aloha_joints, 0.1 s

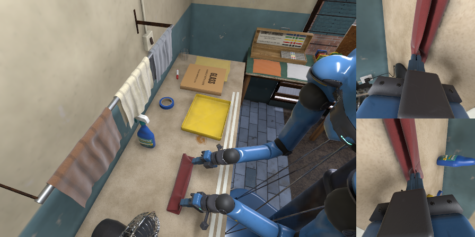R joints -31 -9 116 -28 -65 -54, 500 -70 903, 77 -3 -64, 64 -2 77, 2. L joints -11 -14 121 -8 -58 -79, 508 159 904, 76 -3 -65, -65 2 -76, 2. Torso joints 691. Base. Camera 449 448 1845, 18 -64 -75, -97 -26 -1
[-0.194, -0.245, 2.106, -0.144, -1.006, -1.387, 0.02, -0.548, -0.166, 2.027, -0.492, -1.127, -0.947, 0.02, 0.691, 0.000, 0.000, 0.000]

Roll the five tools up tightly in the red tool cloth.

[-0.192, -0.224, 2.126, -0.140, -1.046, -1.395, 0.04, -0.538, -0.145, 2.045, -0.477, -1.157, -0.977, 0.05, 0.691, 0.000, 0.000, 0.000]
